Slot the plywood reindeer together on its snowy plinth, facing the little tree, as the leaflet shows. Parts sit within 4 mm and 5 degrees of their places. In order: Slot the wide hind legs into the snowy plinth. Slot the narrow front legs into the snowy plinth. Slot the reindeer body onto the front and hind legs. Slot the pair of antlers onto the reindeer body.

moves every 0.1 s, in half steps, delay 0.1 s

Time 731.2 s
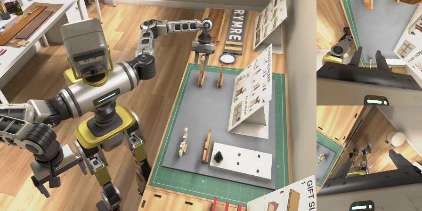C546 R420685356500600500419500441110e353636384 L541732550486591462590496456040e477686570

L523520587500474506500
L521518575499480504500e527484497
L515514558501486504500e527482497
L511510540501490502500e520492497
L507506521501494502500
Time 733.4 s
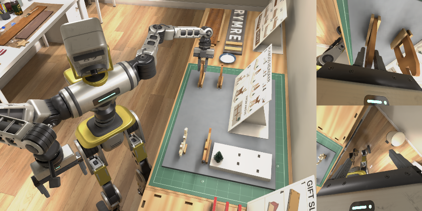C546 R420685356500600500419500441110e353636384 L546758569489591459596499474009e485693569

hold
hold
L500486500
L500464500
L499444498
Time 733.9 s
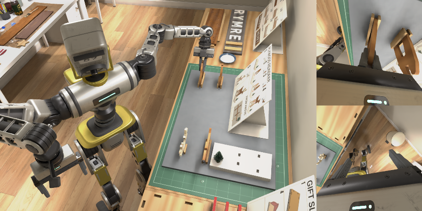C546 R420685356500600500419500441110e353636384 L546756569489591460596500474010e485692569

L501432496e492476503
L503430489e492478503
L502434476
L504442461
L504452448
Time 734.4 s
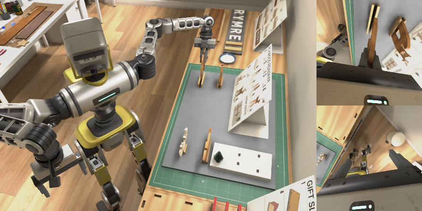C546 R420685356500600500419500441110e353636384 L546737564490591460596499474010e482684569

L507462432
L508472417498502501500
L511482406
L512492397
L512498392500500500500e522502497
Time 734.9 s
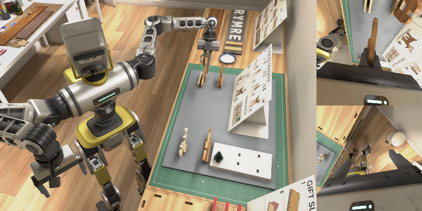C546 R420685356500600500419500442110e353636384 L548730545489591460596500473010e482681569

L512498391e532506496
L512498391
L512500391
L512502392
L512500392500502500500
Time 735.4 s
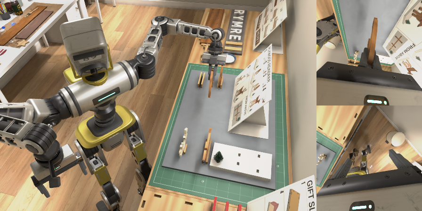C546 R420685356500600500419500442110e353636384 L551730515489591460596500473010e490680568

L512500391
L512500391e572506470
L512500391e575514464
L514500392
L519502392
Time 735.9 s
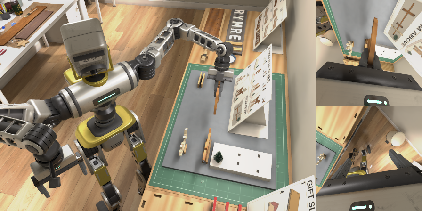C546 R420685356500600500419500441110e353637384 L555730486488591460596500472010e509681561

L523508393
L533512396498502501500
L540516400
L546520404
L552524409
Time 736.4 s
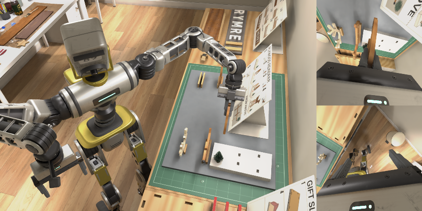C546 R420685356500600500419500441110e353636384 L563733458487591460596501471010e530684544

L557528413
L565530417
L571534421
L572536425
L568534433
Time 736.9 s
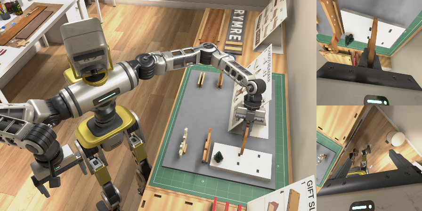C546 R420685356500600500419500441110e353636384 L579742435487591460596501471010e544691519

L563530441e516508404
L551522451e509504415
L540514463
L525512479499502498500
L512508492
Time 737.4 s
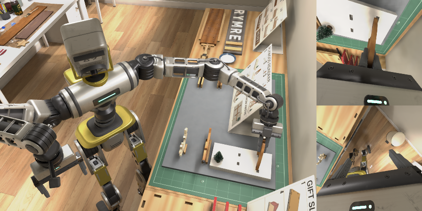C546 R420685356500600500419500442110e353636384 L593748421487591460596500471010e548694495

hold
hold
L501500502
L501500502
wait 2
L498502501
L498508501502498499500
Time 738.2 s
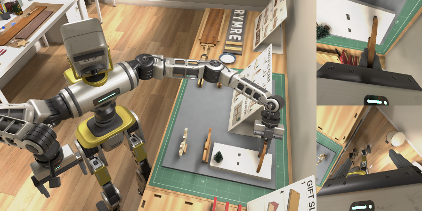C546 R420685356500600500419500441110e353636384 L593749421487591460595500470010e547695492

L501512502
L500516500
L500518500
L500520500
L500520500
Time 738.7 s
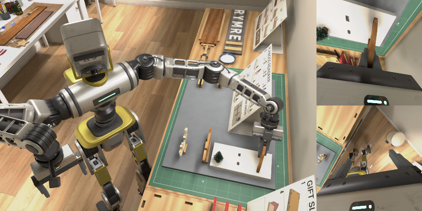C546 R420685356500600500419500442110e353636384 L593753421488591460596500470010e547697492

L500518500
hold
L500504500
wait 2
L500504500500500500530
hold
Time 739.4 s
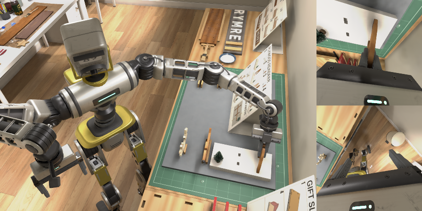C546 R420685356500600500419500441110e353636384 L593756421488591460596500471010e547697492

hold
hold
L500486500
L500462500
L500438500
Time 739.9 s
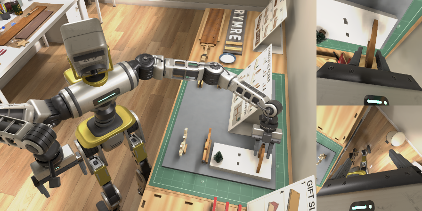C546 R420685356500600500419500442110e353636384 L593755421488591460596500470040e547697492

L500424500
L498422507
L493432517
L483442537
L474450561
